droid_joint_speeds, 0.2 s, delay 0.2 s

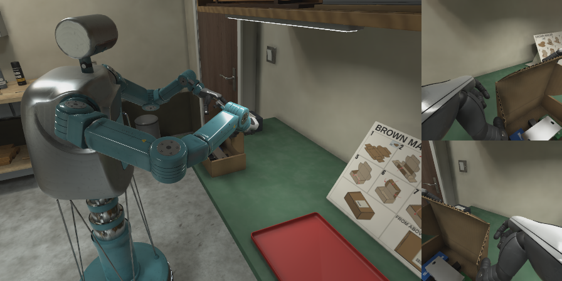R joints 79 36 -70 85 86 -50 35, 590 -68 1012, -18 55 -82, 95 32 0, 31, tips 17 15 107, 16 78 107, 7 44 74. L joints 44 40 -27 115 49 -74 61, 540 163 1013, 7 -57 -82, -99 -11 0, 31, tips 18 -15 107, 16 -78 107, 6 -44 75. Torso joints 306. Base. Camera 341 -1019 1496, 12 88 -46, 99 -16 -5

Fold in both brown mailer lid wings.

[0.02, -0.11, 0.06, -0.16, 0.21, -0.15, -0.36, 0.69, -0.005, 0.000, 0.000, 0.000, 0.000, 0.000, 0.000, 0.000, 0.000, 0.13, -0.05, -0.04, -0.14, 0.22, -0.01, -0.28, 0.68, -0.009, 0.004, 0.001, 0.000, 0.000, 0.000, 0.000, 0.000, 0.000, 0.000, 0.000, 0.000, 0.00]
